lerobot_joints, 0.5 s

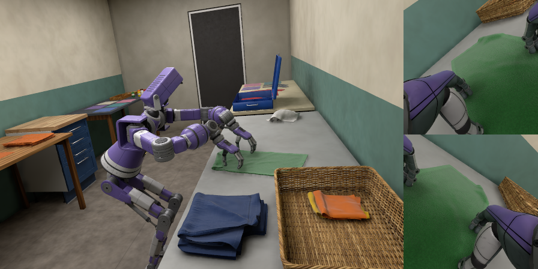R joints 121 49 -82 108 -128 84 -106, 601 -193 25, 0 0 -100, 96 -27 0, 65, tips 15 7 124, 21 87 125, 4 86 125, -13 87 122. L joints 121 22 -81 85 56 -71 50, 653 -1 27, 0 0 -100, -97 26 0, 64, tips 15 -7 124, 21 -86 125, 4 -86 125, -12 -87 121. Torso joints 252. Base. Camera 789 -1558 608, -23 93 -28, 97 20 -12
{"right_j1.pos": 120.6, "right_j2.pos": 49.0, "right_j3.pos": -81.8, "right_j4.pos": 107.9, "right_j5.pos": -128.3, "right_j6.pos": 84.2, "right_j7.pos": -105.7, "right_grip.pos": 67, "right_thumb_x.pos": 14.6, "right_thumb_y.pos": 6.9, "right_thumb_z.pos": 124.4, "right_index_x.pos": 21.5, "right_index_y.pos": 86.5, "right_index_z.pos": 125.3, "right_middle_x.pos": 3.7, "right_middle_y.pos": 86.3, "right_middle_z.pos": 125.3, "right_ring_x.pos": -12.5, "right_ring_y.pos": 86.7, "right_ring_z.pos": 122.0, "left_j1.pos": 121.1, "left_j2.pos": 21.6, "left_j3.pos": -81.1, "left_j4.pos": 84.6, "left_j5.pos": 56.1, "left_j6.pos": -71.2, "left_j7.pos": 50.4, "left_grip.pos": 67, "left_thumb_x.pos": 14.7, "left_thumb_y.pos": -7.0, "left_thumb_z.pos": 124.5, "left_index_x.pos": 21.4, "left_index_y.pos": -85.9, "left_index_z.pos": 125.3, "left_middle_x.pos": 4.0, "left_middle_y.pos": -86.2, "left_middle_z.pos": 125.5, "left_ring_x.pos": -12.5, "left_ring_y.pos": -86.6, "left_ring_z.pos": 121.4, "t1.pos": 252.1, "forward.pos": 0.0, "left.pos": 0.0, "turn_left.pos": 0.0}

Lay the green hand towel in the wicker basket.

{"right_j1.pos": 120.1, "right_j2.pos": 49.0, "right_j3.pos": -82.0, "right_j4.pos": 107.9, "right_j5.pos": -128.8, "right_j6.pos": 83.9, "right_j7.pos": -105.5, "right_grip.pos": 68, "right_thumb_x.pos": 14.7, "right_thumb_y.pos": 7.1, "right_thumb_z.pos": 124.4, "right_index_x.pos": 21.5, "right_index_y.pos": 86.7, "right_index_z.pos": 125.3, "right_middle_x.pos": 3.8, "right_middle_y.pos": 86.9, "right_middle_z.pos": 125.3, "right_ring_x.pos": -12.5, "right_ring_y.pos": 87.3, "right_ring_z.pos": 122.0, "left_j1.pos": 120.5, "left_j2.pos": 21.6, "left_j3.pos": -81.3, "left_j4.pos": 84.6, "left_j5.pos": 55.6, "left_j6.pos": -70.8, "left_j7.pos": 50.6, "left_grip.pos": 67, "left_thumb_x.pos": 14.7, "left_thumb_y.pos": -7.3, "left_thumb_z.pos": 124.5, "left_index_x.pos": 21.4, "left_index_y.pos": -86.4, "left_index_z.pos": 125.3, "left_middle_x.pos": 4.1, "left_middle_y.pos": -86.7, "left_middle_z.pos": 125.5, "left_ring_x.pos": -12.4, "left_ring_y.pos": -86.8, "left_ring_z.pos": 121.4, "t1.pos": 252.1, "forward.pos": 0.1, "left.pos": -0.1, "turn_left.pos": 0.0}
